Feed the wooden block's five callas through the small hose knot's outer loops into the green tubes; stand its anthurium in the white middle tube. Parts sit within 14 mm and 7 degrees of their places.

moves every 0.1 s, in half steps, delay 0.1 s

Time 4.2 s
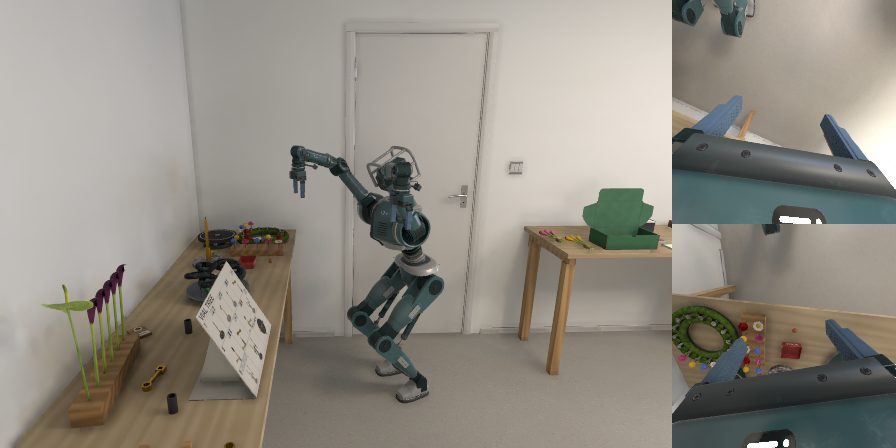C516 R452617806499600500536500407110e502589856 L562619675500600501536501407110e557581748

hold
R500496500 L500496500
R500486500e500486500 L500486500e500486500
R500472500e500468502 L500472500e500468500
R500460500e500458500 L502458500e500458500
R500450500e500460496 L502450500e502458498
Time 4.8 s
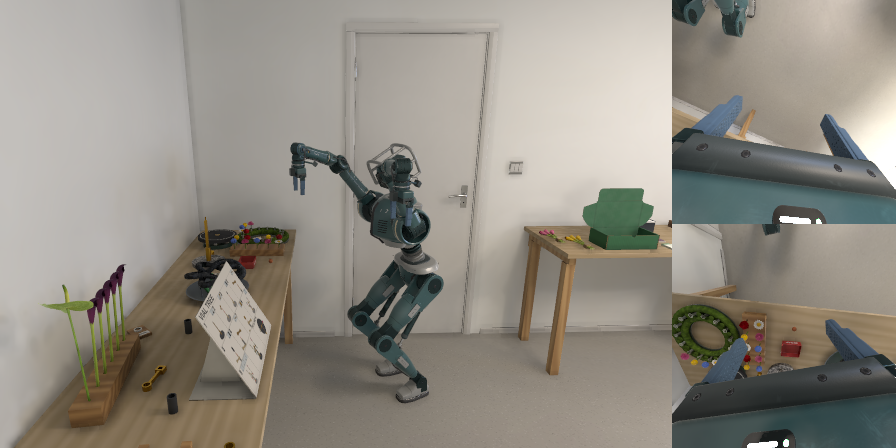C516 R452612806499600500536500407110e502586856 L562615675500600501536501407110e557578748

R500448500e500462494 L500448500e502458498
R500456500e500460496 L500456500e500460498
R500462500e500460500 L500462500e500460500
R500462500e500460502 L498462500e500460500
R500462500e500460502 L500462500e500460500
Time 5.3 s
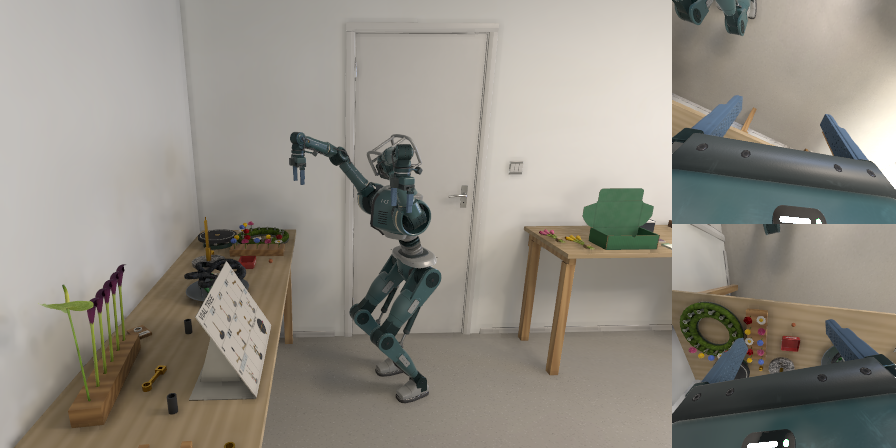C516 R452599806499600500536500407110e502574855 L562602675500600501536501407110e557566747

R500460500e500460500 L500462500e500460500
R500460500e500460500 L500462500e500460500
R500462500e500460500 L500462500e500460500
R500464500e500460500 L500462500e498460500
R500468500e500460506 L500468500e498460502
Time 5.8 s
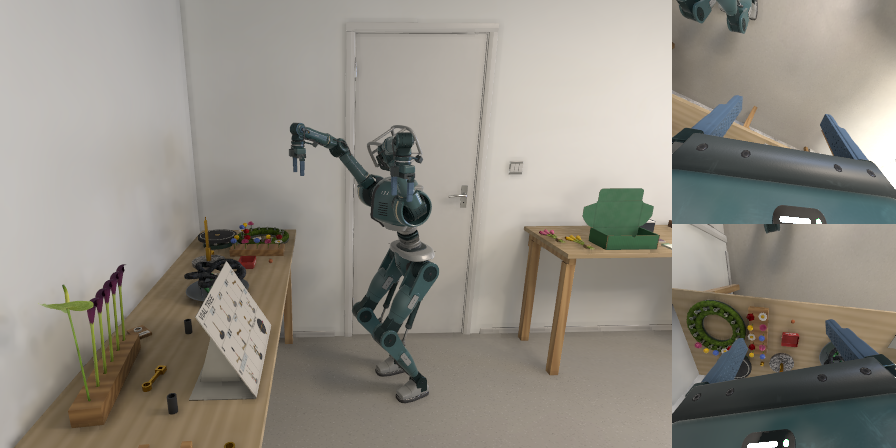C516 R452588806499600500536500407110e502563855 L562591675500600501536501407110e557555747

R500480500e500468508 L500480500e496470502
Le498486502
hold
hold
hold
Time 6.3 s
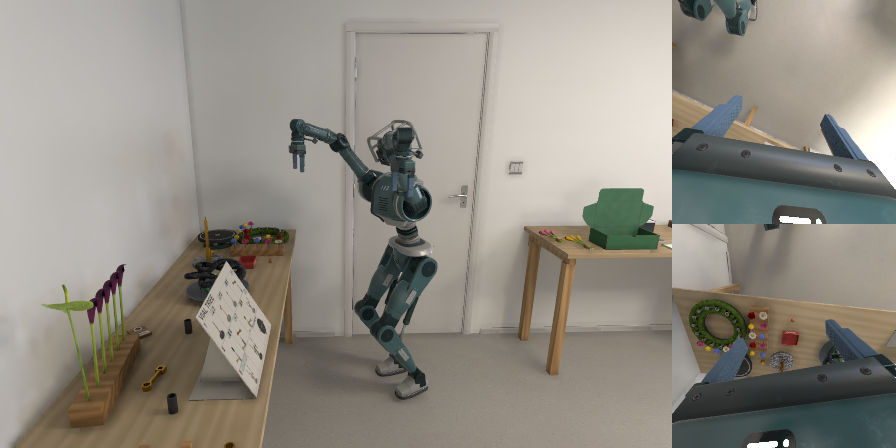C516 R452585806499600500536500407110e502556856 L562587675500600501536501407110e557549748

hold
R498504498498502498500
R492518496492504494500
R486538491481510485500
R481558487473518475500
R477574483466526468500
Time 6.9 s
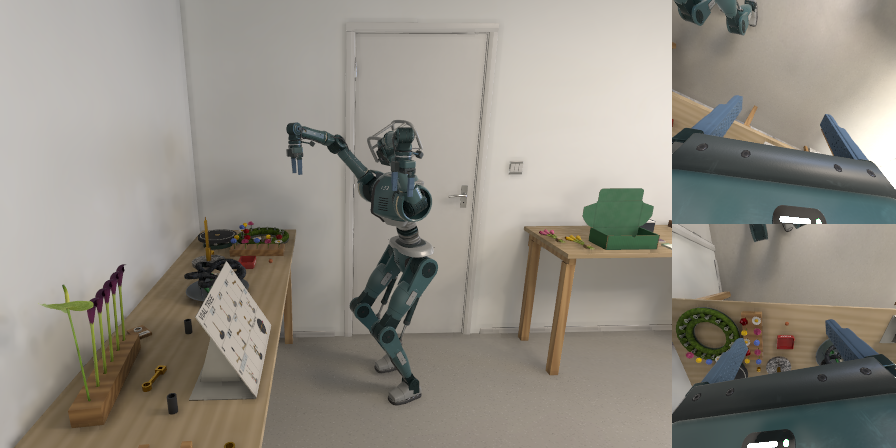C516 R450591805507599490530488405110e499559859 L562587675500600501536501407110e557549748

R479580481460536460500e445560565
R479578483456544454500e444570577
R479572489455550446500e450580581
R478564495457556442500e460582582
R476554501461558440500e474582583
